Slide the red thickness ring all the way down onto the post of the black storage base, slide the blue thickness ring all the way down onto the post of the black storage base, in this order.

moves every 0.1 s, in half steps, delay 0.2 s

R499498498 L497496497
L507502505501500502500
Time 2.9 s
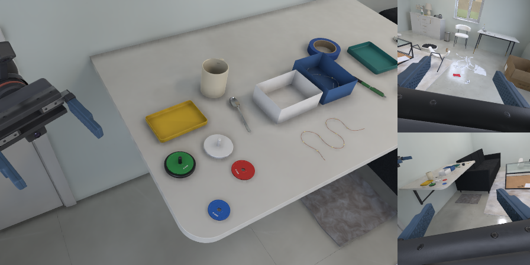C548 R449612148562507578578498438110e353711069 L460593319572507431431505428110e360694323

R496498498 L518512516504500505495
L537526529506500508500
L554540543510498512492
L566548552513498515500
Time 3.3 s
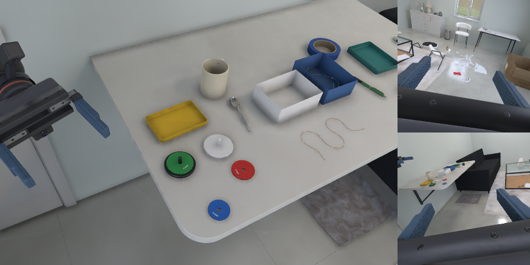C548 R448612148562507578578498438110e353711069 L465597322572511431430504428105e360692325

L570550556514498514497
L571552558514498514500
L575554560514498517496
L574552558514498517500
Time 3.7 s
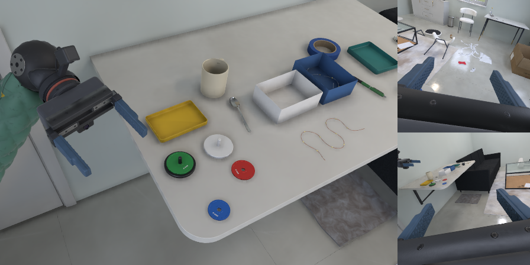C548 R449612148562507578578498438110e353711069 L480608334570525433430504428099e361684333

L573550559514496517497e527450535
L573552559516496516500
L573552559516498516497
L573552559516498516500
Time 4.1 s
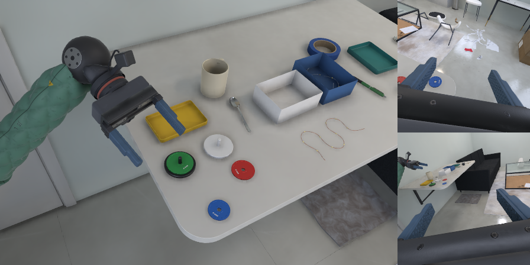C548 R449612148562507578578498438110e353711068 L496620347567539437431502428092e366673341

L571550561513496515496
L571552561513496515500
L573550559516498516497e555428522
L575552560516498516500e565426516
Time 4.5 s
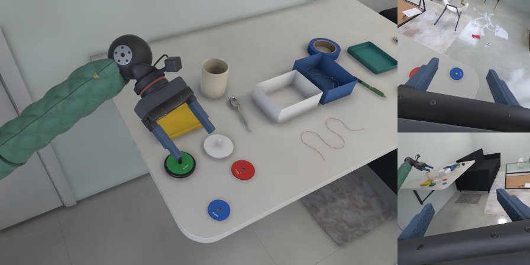C548 R449612148562507578578498438110e353711068 L511632359562552442431501427085e373659348

L574552558516496516500e568422513
L562546553513496513500e555418517
L548538546510496509500e553434508
R496496498 L543536542510498509500
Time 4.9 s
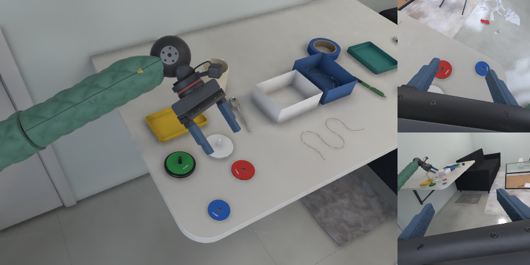C548 R449612148562507578578498438110e353711068 L527644371556564448431500427082e385643351

L543536537509498508497
L542534532508498506500
L541536531507498505500
L533530524505498503500
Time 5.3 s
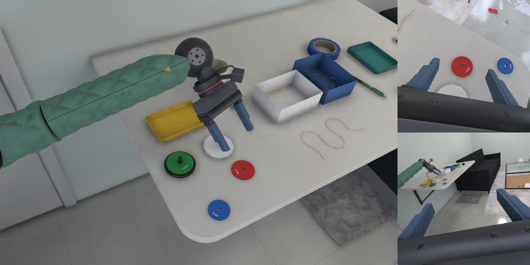C548 R449612148562507578578498438110e353711068 L536653380552571452432500427079e397636349

L524522516505498503500
L512510508
hold
L497496497500500500500
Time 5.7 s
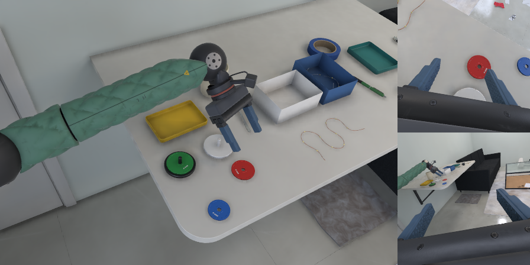C548 R449612148562507578578498438110e353711068 L542658385550573454433500426079e406632344

hold
hold
hold
L496494498
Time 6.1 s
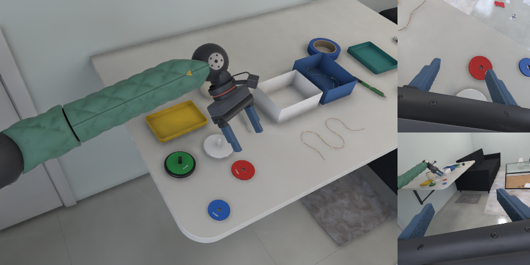C548 R449612148562507578578498438110e353711068 L542659384550573454433500426079e407632344

L495494494
L490496482
L484498469
L479500455
L477500454
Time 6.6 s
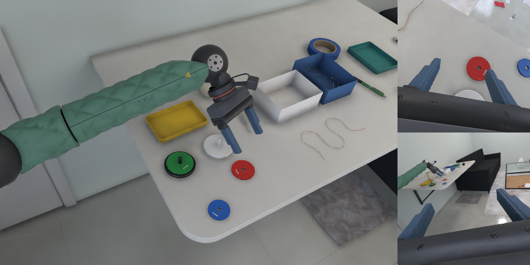C548 R449612148562507578578498438110e353711068 L541659381550573454433500426079e403634346

L480500460
L487498475
L493496485
hold
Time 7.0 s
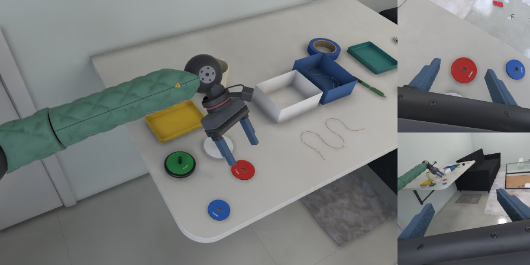C548 R448612148562507578578498438110e353711068 L538659374550573455433500426079e395638349

hold
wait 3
L494494499
L493492498
hold
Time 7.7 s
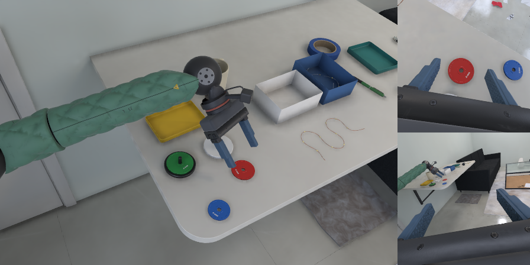C548 R449612148562507578578498438110e353711068 L538659373550573454433500426079e395638349

hold
hold
L502512493500506500500
L508528488500512500500
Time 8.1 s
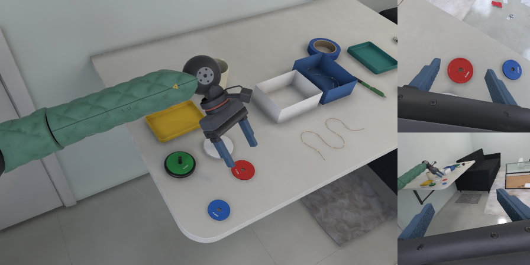C548 R449612148562507578578498438110e353711068 L537659373550573454433500426079e395638349

L513542484500514500500
L511542485502514499500
L505532491
L499518496
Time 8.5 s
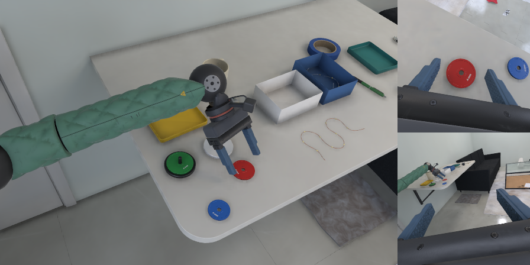C548 R449612148562507578578498438110e353711068 L540667371546573450426500433079e400640345

L496506498500500500500
hold
hold
L497494500500500500460
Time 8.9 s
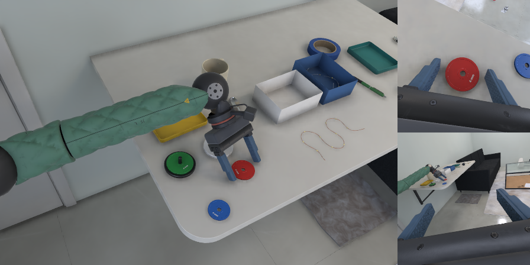C548 R448612148562507578578498438110e353711068 L540670370545573449425500434079e401641344

L497494500500500500460
L496496498500500500460
L496496498500498500460
L496496498500498500490
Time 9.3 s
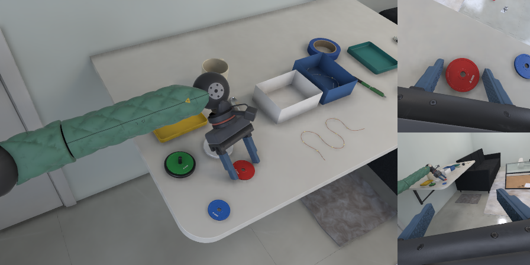C548 R449612148562507578578498438110e353711068 L541670370545573449425500434058e402641344

L496496498502500499490
L496496498502500499490
L496496498500500500500
hold
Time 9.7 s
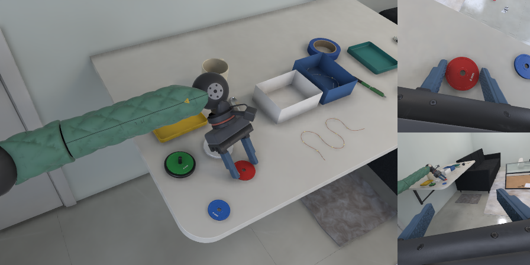C548 R449612148562507578578498438110e353711068 L540670370546573449425500433057e401641344

hold
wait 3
L497480500
L496460498
L486436502
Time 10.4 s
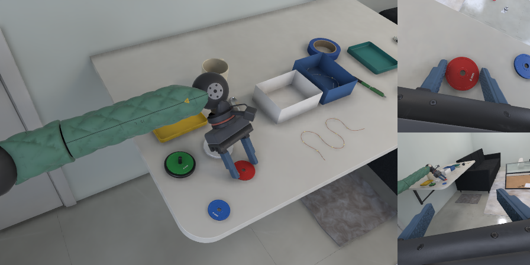C548 R449612148562507578578498438110e353711068 L540670370545573449425500433057e401640344

L471428506
L449448514e471496519
L432474518e462526511
L420496522e457554499
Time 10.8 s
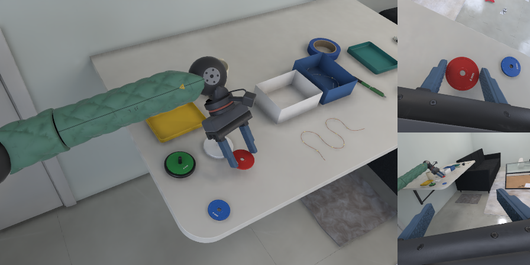C548 R448612148562507578578498438110e353711068 L535657372546574450426500433057e395637349

L412502526e458566490
L406506528e451556497
L402504529e440540506
L404502528e438528510
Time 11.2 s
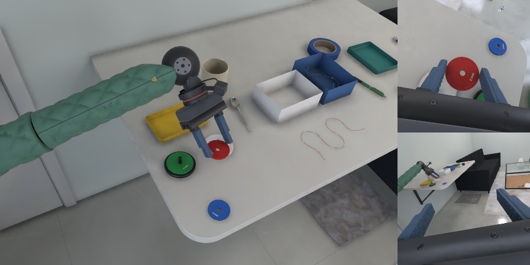C548 R449612148562507578578498438110e353711068 L518658377546573450426501433057e383648350

L410502523e443526506
L427504519e452514508
L449504514e465500511
L468500508e479494509
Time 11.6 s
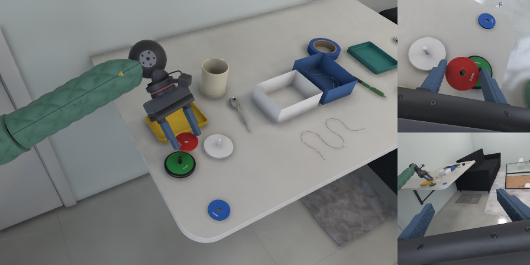C548 R448612148562507578578498438110e353711068 L500659383546573450426501433057e369654352

hold
L496496498
hold
L496496498
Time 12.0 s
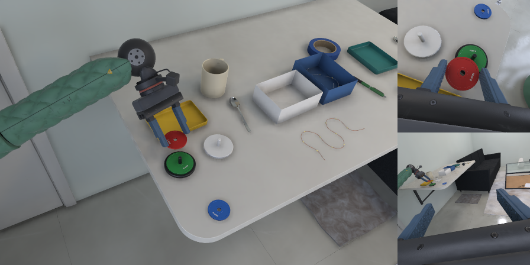C548 R449612148562507578578498438110e353711068 L496659384545573449425500433057e366654353

L498496494
L500496487
L503496479
L505498475
L506498469
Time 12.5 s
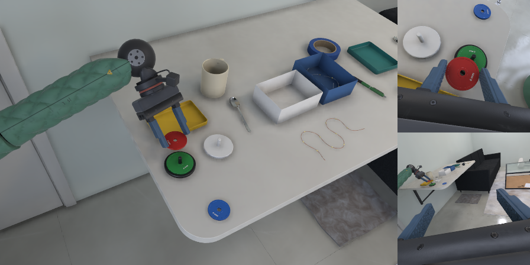C548 R449612148562507578578498438110e353711068 L497659383545573449425500433057e365655353

L507498468
L506500469
L504500473
L502500480
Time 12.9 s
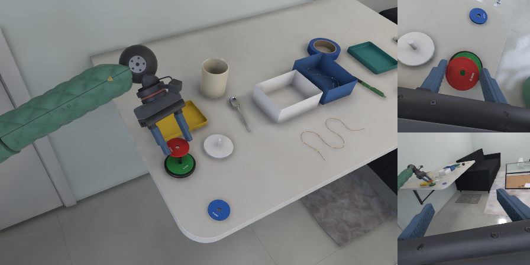C548 R449612148562507578578498438110e353711068 L499660377545573449425500433057e365656352

L501498486
L501498492
L501500494
L499504496
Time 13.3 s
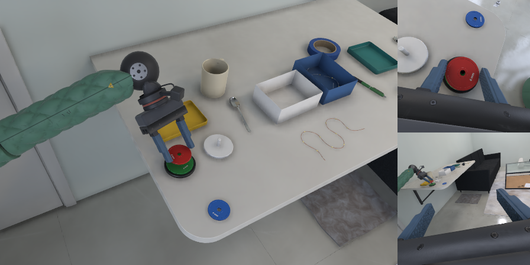C548 R449612148562507578578498438110e353711068 L500660373545573449425500433057e365657351

L497504497
L496508498
L497512500
L497516500e509510492
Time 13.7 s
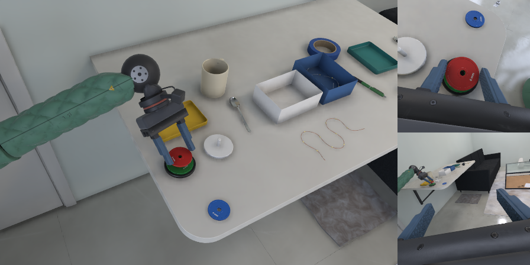C548 R449612148562507578578498438110e353711068 L500662373545573449425500433057e365658351

L499516498
L497512497
L497506497
hold
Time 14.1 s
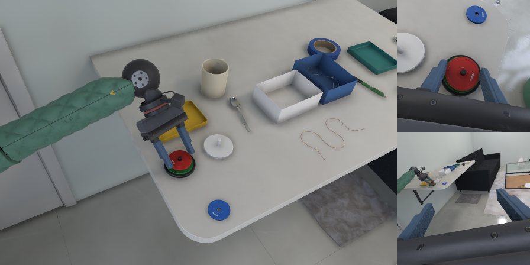C548 R449612148562507578578498438110e353711068 L500666373545573449425500433057e365660350

L497498500
hold
hold
hold
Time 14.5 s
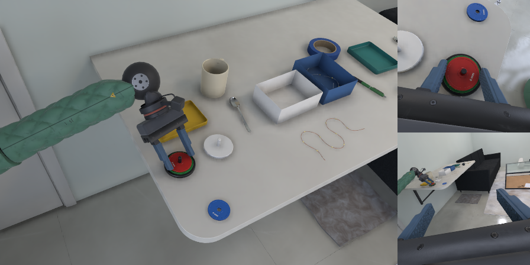C548 R449612148562507578578498438110e353711068 L500667373545573449425500433057e365661350

L499496498500500500514
hold
hold
hold
L496486498
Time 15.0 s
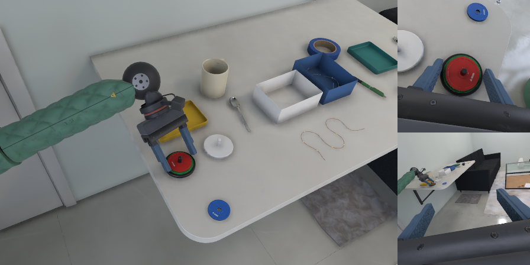C548 R449612148562507578578498438110e353711068 L500667373545573449425500433071e365660350

L496468498
L505450488499502498500
L521438469495504494500
L539446444490508491500
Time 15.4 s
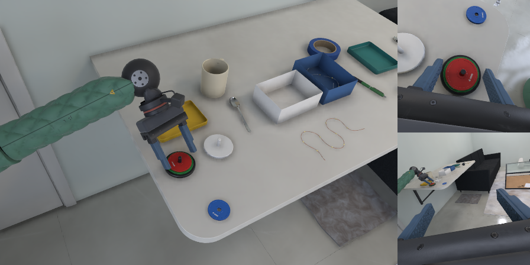C548 R448612148562507578578498438110e353711068 L500662372545573449425500434071e365659350

L557470422485510489500e556512474
L565494412484510487500e563526463
L565504412484510487500e561530460
L552506428488508489500e550524466
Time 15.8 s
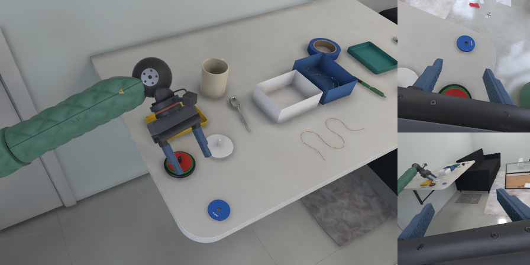C548 R449612148562507578578498438110e353711068 L512656358547565440421500439071e375660346

L535510448e536518475
L517508470
L505502488
hold
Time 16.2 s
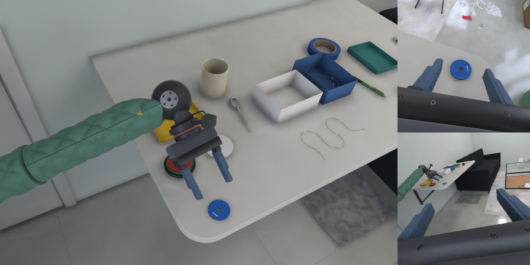C548 R449612148562507578578498438110e353711068 L520659347547559435419500442071e381664342

hold
L499496498
hold
L499498498
L502510490
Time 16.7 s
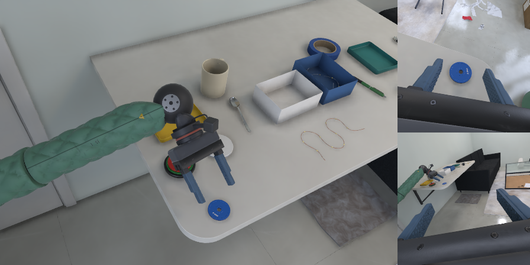C548 R449612148562507578578498438110e353711068 L521659346547559435419500442071e381664341

L507524481
L512536477
L512542477
L507536484
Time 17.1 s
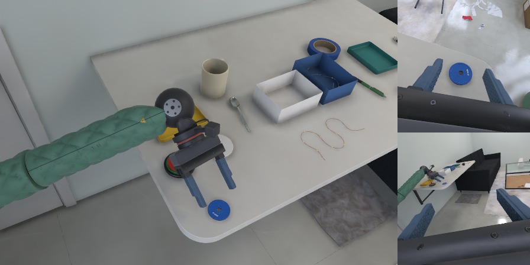C548 R449612148562507578578498438110e353711068 L522663344547559435419500441071e382666340

L502522493
L499506498
hold
hold
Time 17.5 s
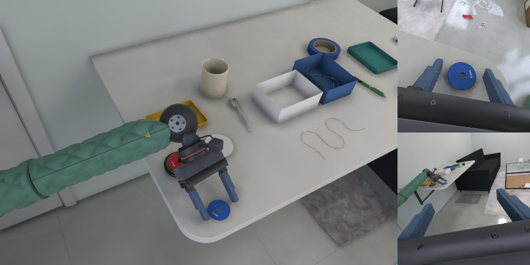C548 R449612148562507578578498438110e353711068 L524670342547559435419500441071e382668338

L497496500500500500460
L497496500500500500460
L497496500500500500460
L497496497500500500460
L497496497500500500490
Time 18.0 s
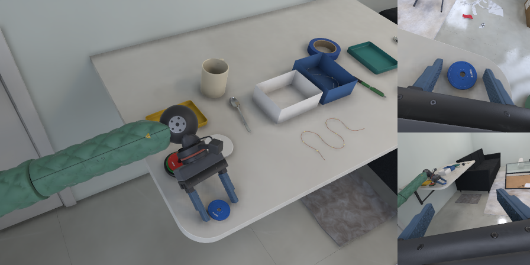C548 R449612148562507578578498438110e353711068 L524670342547559435419500442055e382669338

L499496498500500500490
L497496500500500500490
hold
hold
hold
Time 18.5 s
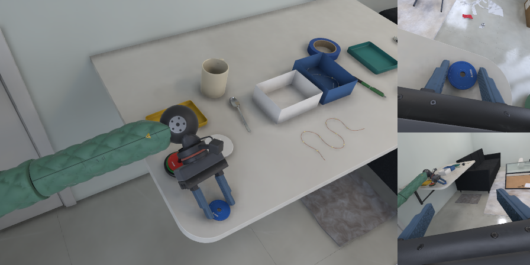C548 R449612148562507578578498438110e353711068 L524670342547559435419500442050e382668338

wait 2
L499476498e515496496
L497456500e516490500
L489436512e512476511
L479428528e504470517
L462446555
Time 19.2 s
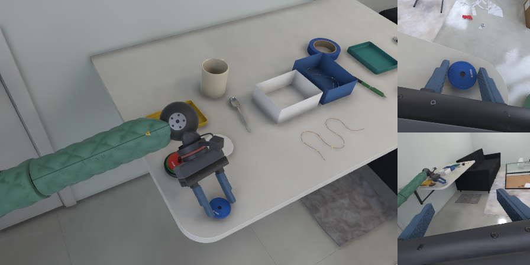C548 R449612148562507578578498438110e353711068 L524665342547559435419500441050e382667339

L449482573
L441498588
L442502587
L444502586e482486515
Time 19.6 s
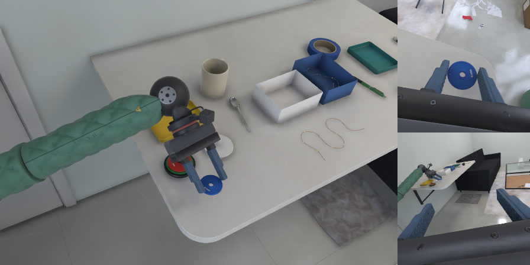C548 R448612148562507578578498438110e353711068 L515657355547559435419500441050e377662345

L442500584e486484514
L446502579
L451500572
L464500553
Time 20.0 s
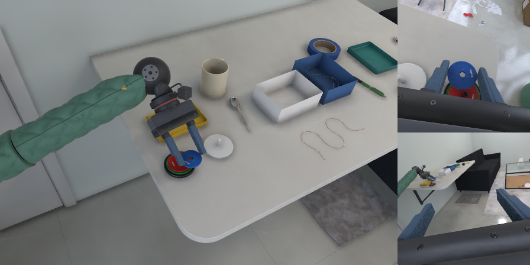C548 R449612148562507578578498438110e353711068 L504658373547559434419500441050e372659348

L476498533
L489498515
hold
L496494498
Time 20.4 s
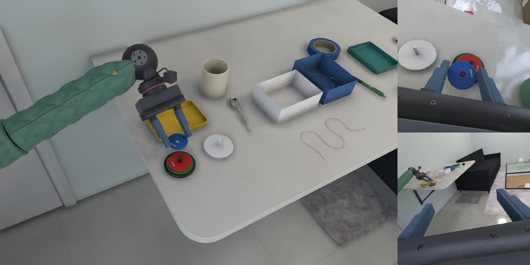C548 R449612148562507578578498438110e353711068 L497659383547559434419500441050e370656350

hold
L497496497
L501496492
L502496483
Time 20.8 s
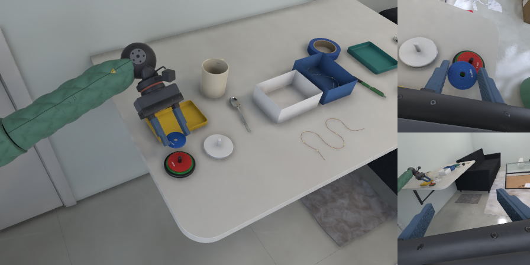C548 R449612148562507578578498438110e353711068 L497659384547559435419500441050e370656350

L502498475
L504498471
L506498469
L506498469
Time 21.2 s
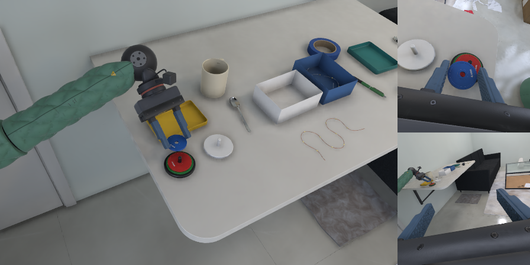C548 R449612148562507578578498438110e353711068 L498659380547559435419500442050e369658350

L503500472e509516490
L502500477499500498500
L502498483
L501496489
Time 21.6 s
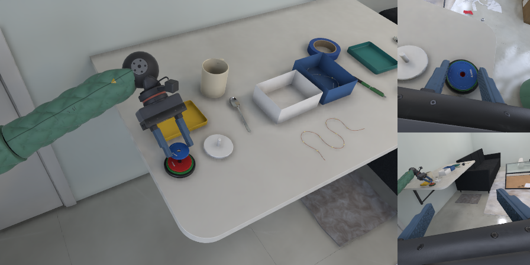C548 R449612148562507578578498438110e353711068 L499660374547559435419500441050e369662348

L499498493
L499502496
L497504497
L496506498
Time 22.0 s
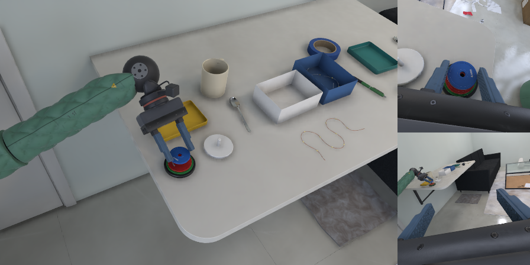C548 R449612148562507578578498438110e353711068 L500661372547559434419500441050e369662347

L497508500
L497512500
L499514498
L497510497
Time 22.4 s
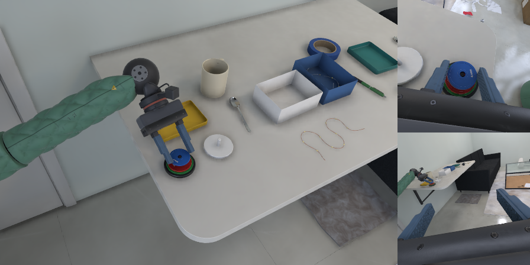C548 R449612148562507578578498438110e353711068 L500663372547559434419500442050e368663347

L497504497
L496502498
hold
hold
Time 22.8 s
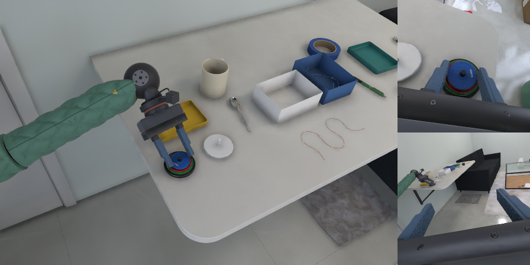C548 R449612148562507578578498438110e353711068 L500666372547559434419500441050e368664346

hold
L499496498500500500514
hold
hold
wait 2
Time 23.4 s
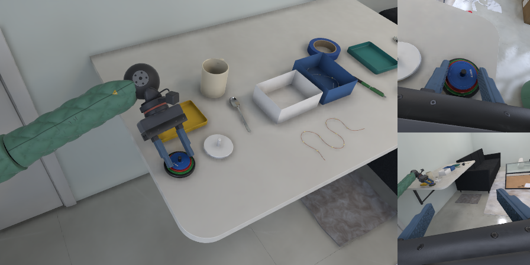C548 R449612148562507578578498438110e353711068 L500666372547559434419500441064e368664346

hold
L496484501
L494466502
L487440513
L478418526e510464518
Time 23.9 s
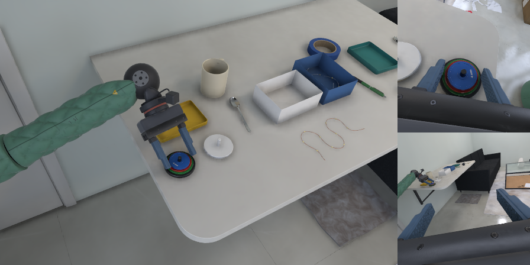C548 R449612148562507578578498438110e353711068 L500664373547559434419500441064e368663347

L469404538e509454524
L463406543e508452525
L466422541e506456523
L476444528e507466518
